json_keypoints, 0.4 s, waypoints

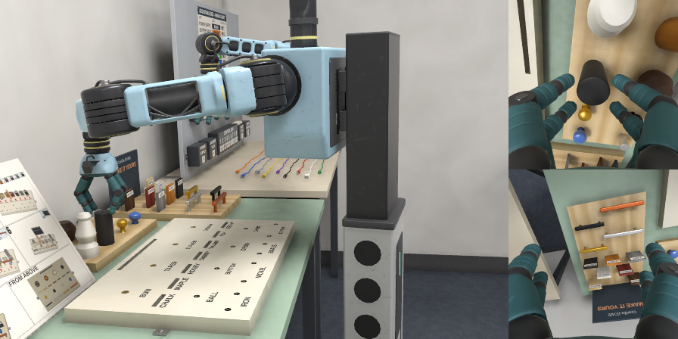R 430 -285 1081, 0 0 -100, 0 100 0, 112, tips 19 -66 131, 19 66 131, -19 66 131, -19 -66 131. L 514 165 914, 0 0 -100, 94 34 0, 40, tips 19 28 131, 19 -28 131, -19 -28 131, -19 28 131. Base. Camera -294 1181 1238, 37 -91 -19, -93 -37 -4
{"right": {"points": [430.3, -285.0, 1201.2, 430.1, -350.7, 1081.1, 430.1, -219.0, 1081.2], "thumb": [18.6, -65.8, 131.2], "index": [18.6, 65.7, 131.2], "middle": [-18.6, 65.7, 131.2], "ring": [-18.6, -65.7, 131.2]}, "left": {"points": [514.2, 164.8, 1033.7, 542.8, 175.2, 913.7, 485.9, 154.9, 913.7], "thumb": [18.6, 28.4, 130.8], "index": [18.6, -28.3, 131.2], "middle": [-18.6, -28.3, 131.2], "ring": [-18.6, 28.4, 131.2]}, "base": [0.0, 0.0, 0.000]}

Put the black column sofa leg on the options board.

{"right": {"points": [430.5, -284.8, 1201.1, 430.4, -350.5, 1081.0, 430.3, -218.8, 1081.2]}, "left": {"points": [514.2, 165.4, 994.7, 542.5, 175.8, 874.7, 485.5, 155.4, 874.8], "thumb": [18.6, 28.1, 131.3], "index": [18.6, -28.1, 131.6], "middle": [-18.6, -28.1, 131.6], "ring": [-18.6, 28.2, 131.5]}, "base": [-0.1, 0.1, 0.000]}
